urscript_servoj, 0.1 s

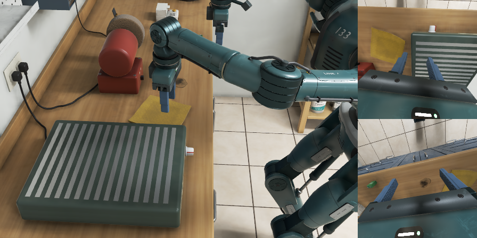R joints 102 51 -89 109 -80 97 -122, 429 -217 171, 0 0 -100, 0 100 0, 110. L joints 104 26 -98 66 -76 92 -151, 570 160 176, -1 -3 -100, 20 98 -4, 51. Torso joints 381. Camera 487 1044 818, 5 -78 -62, -100 -6 0
servoj([1.7745, 0.8964, -1.5547, 1.8979, -1.3932, 1.6952, -2.1277]) # right
rq_move(0) # right
servoj([1.8121, 0.4457, -1.7098, 1.1540, -1.3252, 1.6143, -2.6380]) # left
rq_move(137) # left
set_torso([0.381])

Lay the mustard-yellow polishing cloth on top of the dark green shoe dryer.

servoj([1.7744, 0.8972, -1.5545, 1.8980, -1.3928, 1.6950, -2.1283]) # right
servoj([1.7547, 0.3015, -1.6987, 0.9811, -1.3367, 1.5869, -2.7532]) # left
rq_move(142) # left
